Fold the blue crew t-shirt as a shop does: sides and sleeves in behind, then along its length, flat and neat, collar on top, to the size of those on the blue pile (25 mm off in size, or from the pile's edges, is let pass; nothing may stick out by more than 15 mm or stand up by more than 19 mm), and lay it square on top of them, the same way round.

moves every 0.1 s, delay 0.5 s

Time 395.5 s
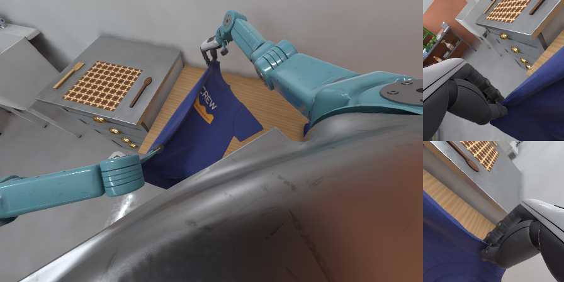C564 R496619416503599510410498544001t514531625i521547624m504548626e542564336 L434618281500600500589500454000t516465625i522450626m506449625e389564244 E468565

R500489500e492475500 L500489499e501485496
R500494500e495486500 L500495499
R500499500e498496500
Re499500500
hold
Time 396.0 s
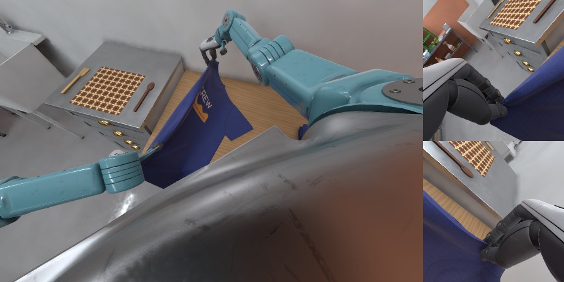C564 R495620417503599510410498544001t514531625i521547624m504548626e538561337 L433619283500600500589500454000t516465625i522450626m506449625e389566243 E468565

hold
hold
hold
hold
hold
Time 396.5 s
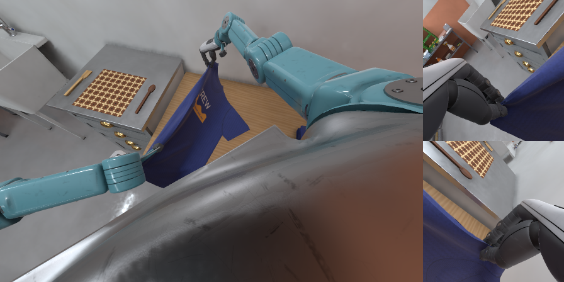C564 R495621417503599510410498544001t514531625i521547624m504548626e536560337 L433620283500600500589500454000t516465625i522450626m506449625e389566242 E468565

hold
hold
hold
hold
hold
R502499497500501500500 L496499499500501500500
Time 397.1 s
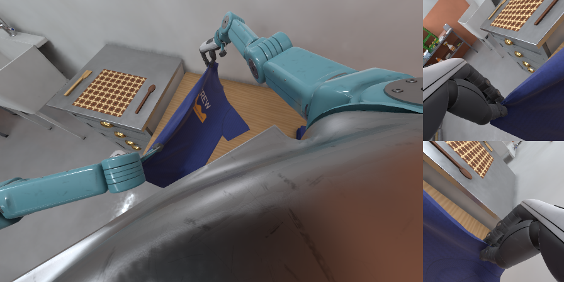C564 R495621417503599510410498544001t514531625i521547625m504548626e536560338 L433620283500600500589500454000t516465625i522450626m506449625e389566243 E468565

R504498492500502500500 L492498497500502500500e492490496
R506498489499503500500 L490498495500503500500e489486495
R506497487499503500500 L490497495500504500500e489486493
R506497486499504500500 L488497495500504500500e490488490
R506497484499504501500 L487497495500504500500e489489487
R507497483499504501500 L487498495500504500500
R508497483499504501500 L486497495500504500500
R508496482499505500500 L485497494499505500500
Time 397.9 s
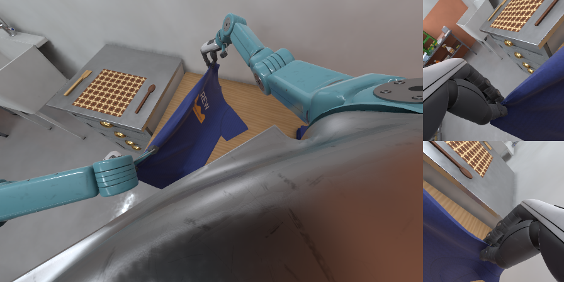C564 R497620413503600509412498548001t514531625i521547625m504548626e544571334 L429619281500600500587500450000t516465625i522450626m506450625e385561240 E468565

R508496480499505500500e522512488 L484497494500505500500
R508496479499505501500 L483496494500505500500
R509497478499505501500 L483496494500506500500
R509496477499506500500 L483496495500506500500
R509496476499506500500 L483496495500506500500
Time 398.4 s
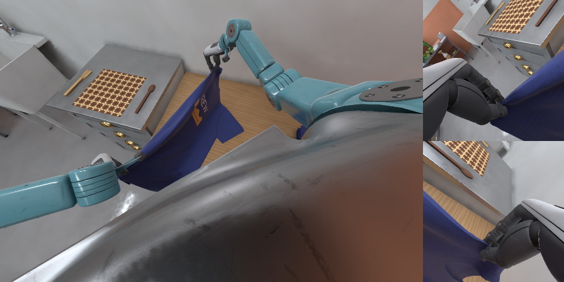C564 R501619404503600508417498555001t514531625i521547624m504548626e554580327 L422618279500600500583500444000t516465625i522450626m506450625e379556232 E468565

R508496476499506501500 L483497495500506500500
R508496475498506501500 L483496495500506500500
R508496475498506501500 L483496496500506500500
R508496475499506500500 L483496496500505500500
R508496474499506500500 L483496496500505500500
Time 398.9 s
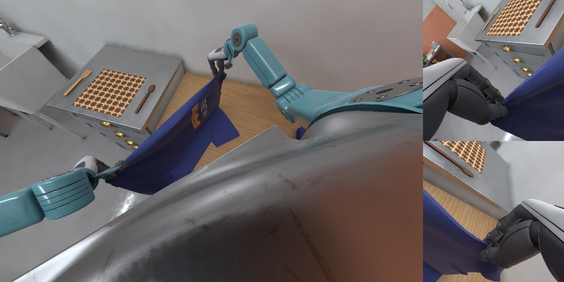C564 R505616392503600506423498563001t514531625i521547624m504548626e565586320 L413616276500600500576500436000t516465625i522450626m506450625e374550219 E468565

R508496474498506500500 L484496496500506500500
R507497475498505500500 L485497497500506500500
R506497476499505501500 L485497497500505500500
R506496476499505501500 L486497498500505500500
R506496476499505500500 L487496498500505500500
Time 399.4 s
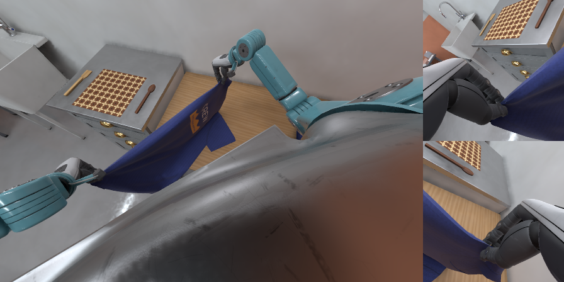C564 R509614378502600504430498572001t513531625i521547624m504548626e574590312 L404614274500600500569500428000t517465625i522450626m505450625e371545205 E468565

R505497477499505500500 L488496498500505500500
R504498478499505500500 L488497498500505500500
R504497479499505500500 L489497498500504500500
R504497481498504500500 L490497499500504500500
R503497483499504500500 L491497499500504500500
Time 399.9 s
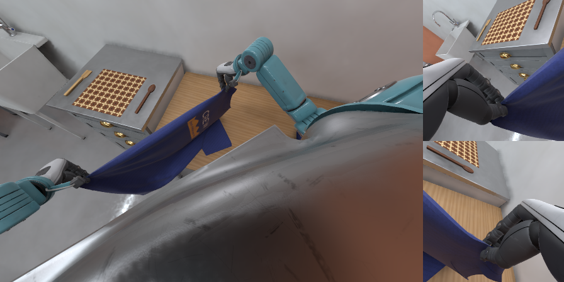C564 R513612365501600503438499578001t513531625i521547624m504548626e579593304 L396612272500600500562500421000t517465625i522450626m505450625e371541195 E468565

R502498484499503501500 L491498499500504500500
R502498485499503500500 L492498499500503500500
R503498487499503500500 L494498499500502500500
R502499492 L497499500
L499500500500501500500
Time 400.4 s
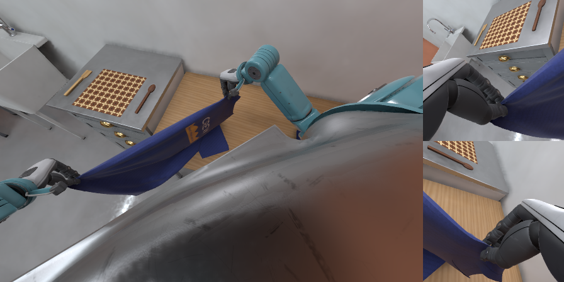C564 R515611355501600501445500583001t513531625i521546624m504548626e582595298 L391611271500600500555500417000t517465625i522450626m505450625e372539188 E468565

hold
hold
L500500500
R500499500 L500499500
R500495500e499496499 L500495500e501498499
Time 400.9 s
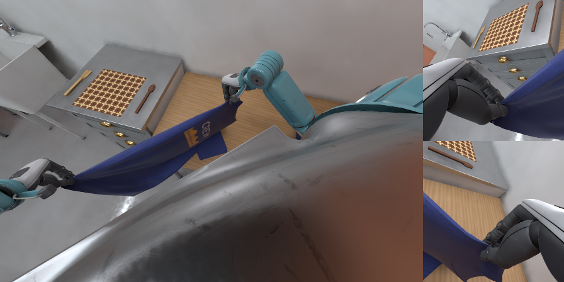C564 R516610349500600500448500585001t513531625i521546624m504548626e583596294 L388610271500600500552500415000t517465625i522450626m505450625e373539186 E468565

R500490500e500490499 L500489500e501494498
R500484500e501483500 L500484499e502489497
R500480500e502479501 L500480499e502486497
R500475500e501476503 L500475500e502484497
R500473500e501476504 L499473500e502482497
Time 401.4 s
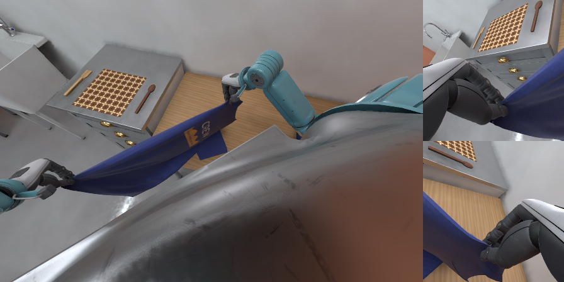C564 R516610349500600500448500585001t513531625i521546624m504548626e583596294 L388610271500600500552500415000t517465625i522450626m505450625e373539186 E468565

R500475500e501477502 L499476500e501482497
R500478500e501478500 L500478500e501482499
R500479500e501478500 L500479500e501482499
R500479500e502478500 L500478500e501481499
R500479500e501478500 L500478500e501481499
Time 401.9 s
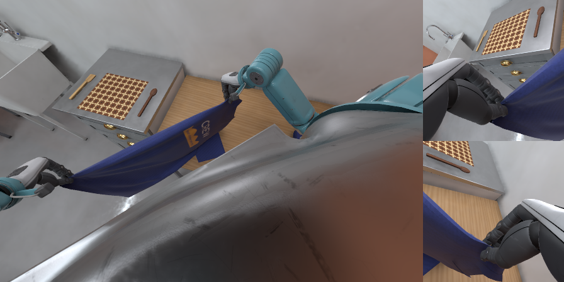C564 R515609350500600500448500585001t513531625i521546624m504548626e582595296 L388609272500600500552500415000t517465625i522450626m505450625e374542185 E468565

R500478500e501478500 L500478500e501481499
R500479500e501478499 L500480500e501482500
R501478500e502477500 L500478500e501481499
R501478500e502477501 L500478500e501481499
R500478500e501478501 L500479500e501481499
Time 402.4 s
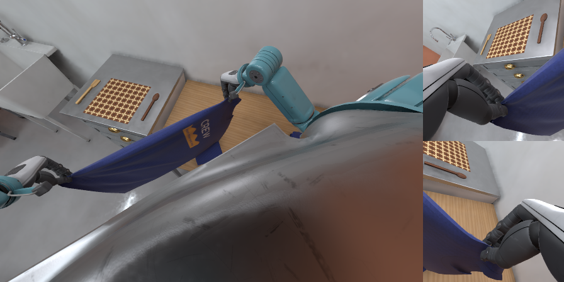C564 R515609351500600500448500585001t513531625i521546624m504548626e582595297 L387608273500600500552500415000t517465625i522450626m505450625e374543185 E468565

R500480500e501478500 L500480500e501482500
R500480500e501478500 L500479500e501482499
R500479500e501478500 L500479500e501482499
R500478500e501478501 L500478500e501482499
R500479500e501478501 L500479500e501483499
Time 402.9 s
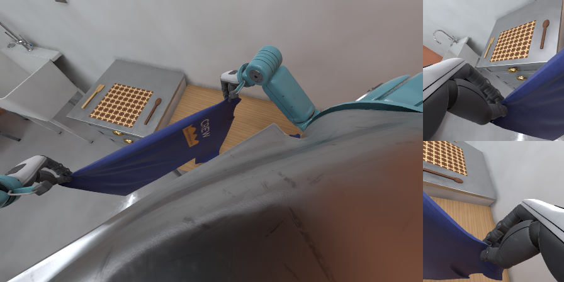C564 R515609351500600500448500585001t513531625i521546624m504548626e583594298 L387609273500600500552500415000t517465625i522450626m505450625e374545184 E468565

R500482500e502479499 L500483500e501485499
R500488500e503481497 L500488500e501488500
R500494500e502489498 L500494500e501495499
hold
hold
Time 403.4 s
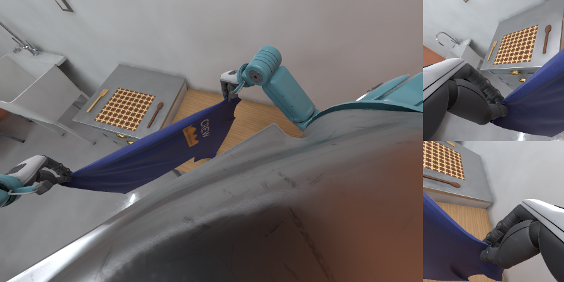C564 R514609351500600500448500585001t513531625i521546624m504548626e583594298 L387609273500600500552500415000t517465625i522450626m505450625e374547184 E468565

hold
hold
hold
hold
B499501498
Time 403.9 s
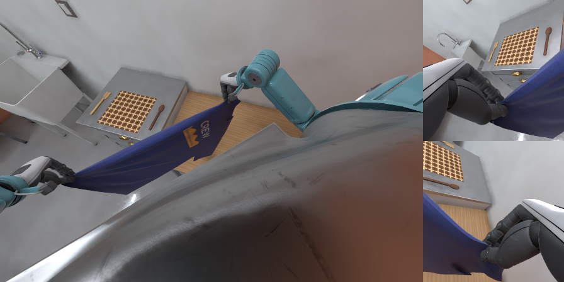C564 R514611351500600500448500585001t513532625i521546624m504548626e584594298 L387611273500600500552500415000t517465625i522450626m505450625e375549184 E468565

L500499500 B498503491
B495506480
B492510469
B489514459
B486518450
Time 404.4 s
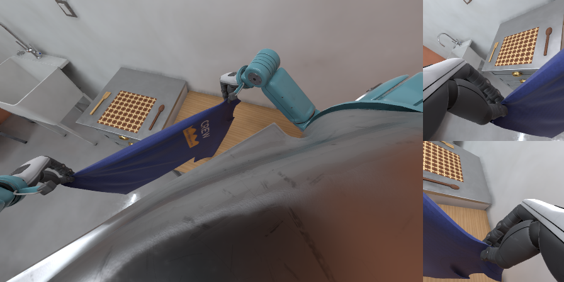C564 R514611351500600500448500585001t513532625i521546624m504548626e584594297 L387611273500600500552500415000t517465625i522450626m505450625e375549184 E468565

R500499499 B484521442
B483523435
B482524429
B481526425
B481527423
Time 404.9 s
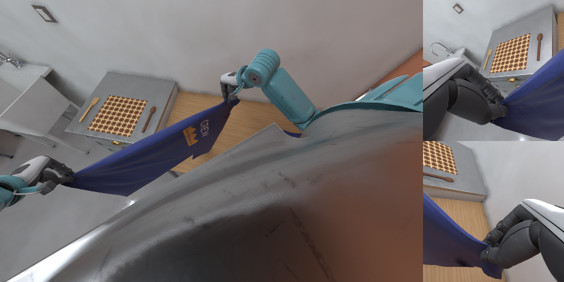C564 R514611351500600500448500585001t512532625i521546624m504548626e584594297 L387610273500600500552500415000t517465625i522450626m505450625e375549184 E468565

B481527423
Lt503461480 B480527423
B481526425
B482525430
B484522436
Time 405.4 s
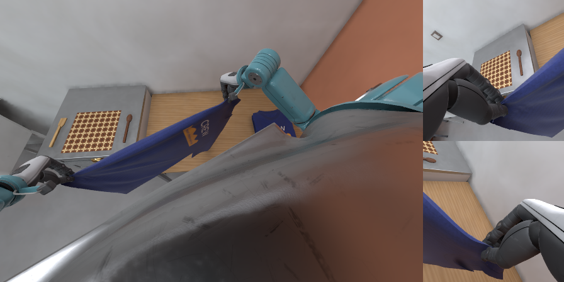C564 R514611351500600500448500585001t512532625i521546624m504549626e584594297 L387610273500600500552500415000t517465625i522449626m505450625e375549184 E468565

B485520442
B487517450
Li497526486 B489514460
B492510470
B495506480
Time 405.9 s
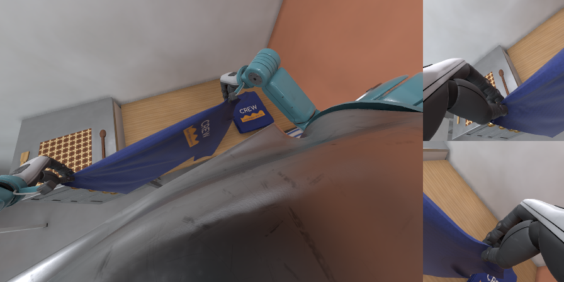C564 R514610351500600500448500585000t511532625i521546624m504549626e584594298 L387610273500600500552500415000t518465625i522449626m505450625e375549184 E468565

Li497526486 B498503491
hold
hold
hold
hold
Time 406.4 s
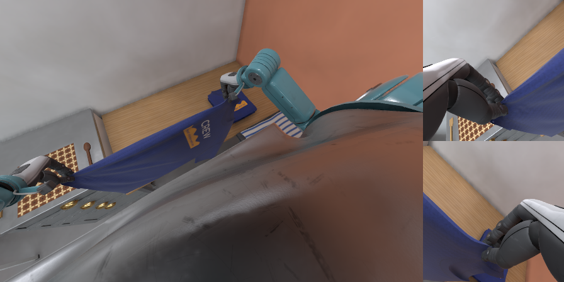C564 R514610351500600500448500585000t511532625i521545624m504549626e584594298 L387610273500600500552500415000t518465625i521449626m505450625e375549184 E468565

hold
E505498
E526492
E558483
E587474
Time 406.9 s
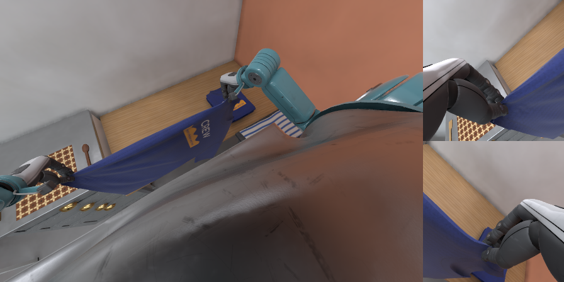C564 R514610351500600500448500585000t511532625i521545624m504549626e584594298 L387610273500600500552500415000t518465625i521449626m505450625e375549184 E468565

E601470
E594471
E568479
R500500500
hold
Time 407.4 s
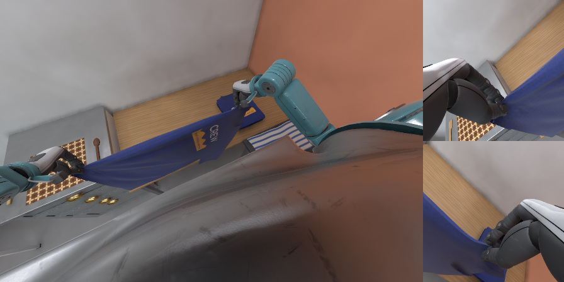C561 R537611345500600500466500594000t511532625i521545624m504549626e595595278 L397611293500600500534500406000t518465625i521449626m505450625e367550208 E480561

hold
hold
hold
hold
hold
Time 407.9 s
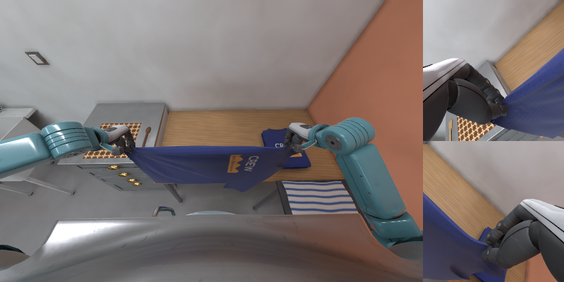C555 R573613323500600500500500600000t511532625i521545624m504549626e604596241 L423613323500600500500500400000t518465625i521449626m505450625e366552253 E500555

hold
hold
hold
hold
hold
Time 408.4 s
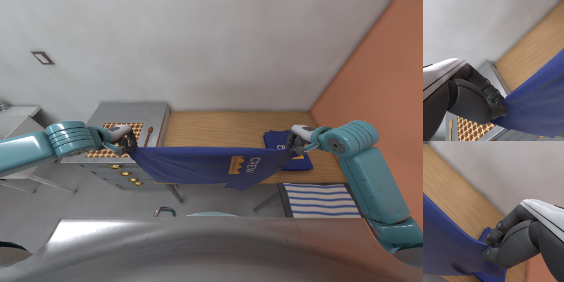C555 R573613323500600500500500600000t511532625i521545624m504549626e604596241 L424613323500600500500500400000t518465625i521449626m505450625e367552254 E500555

hold
hold
R500500500 L500500500
R500503500e501503500 L500503500e500505499
R500509500e501508500 L500509500e500513498
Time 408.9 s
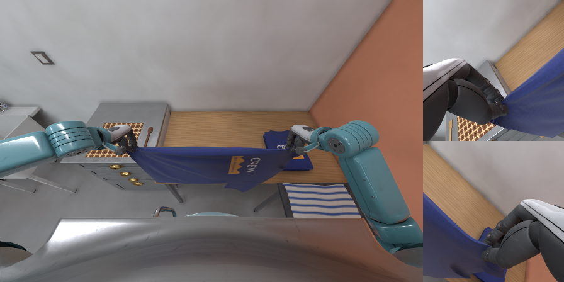C555 R573613323500600500500500600000t511532625i521545624m504549626e604596241 L424613323500600500500500400000t518465625i521449626m505450625e367552254 E500555

R500515500e502514500 L500515500e500520498
R500520500e502518500 L500520500e501524498
R500524500e501521498 L500525500e501527498
R501526500e500521497 L500526500e501527499
R500523500e501520498 L500523500e501524499
R500519500e501519500 L500519500e500521499
R500519500e501519500 L500519500e500521499
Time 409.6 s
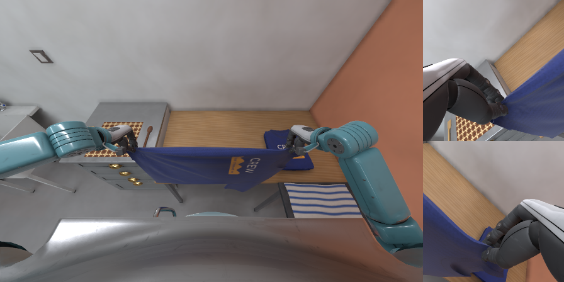C555 R573614323500600500500500600000t511532625i521545624m504549626e605597240 L424614323500600500500500400000t518465625i521449626m505450625e367555253 E500555

R501519500e501519500 L500519500e500521499
R500520500e501519500 L499520500e500522499
R500519500e501519501 L500520499e500522499
R500520500e501520500 L500520500e500522499
R501519500e501520501 L500519500e500522500
